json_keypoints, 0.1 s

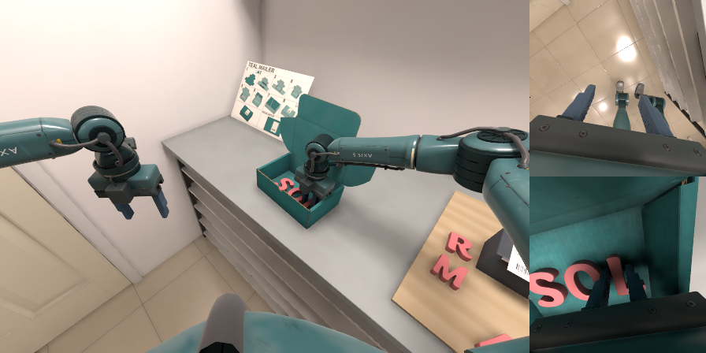R 529 -221 859, 0 0 -100, -86 -51 0, 26. L 447 209 991, -1 0 -100, -10 -100 0, 70. Base. Head -9 41. Camera 113 -13 1360, 74 -11 -66, -15 -99 0
{"right": {"points": [528.6, -221.1, 979.4, 548.2, -209.8, 859.4, 509.0, -232.9, 859.4]}, "left": {"points": [448.9, 208.7, 1110.6, 443.0, 164.5, 990.5, 451.7, 253.7, 990.7]}, "base": [0.0, 0.0, 0.000], "head": [-0.151, 0.720]}

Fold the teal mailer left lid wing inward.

{"right": {"points": [528.4, -221.0, 998.4, 548.2, -209.7, 878.4, 509.0, -232.9, 878.4]}, "left": {"points": [450.0, 209.8, 1112.6, 446.4, 181.9, 992.8, 450.3, 236.3, 992.4]}, "base": [0.1, 0.1, 0.000]}
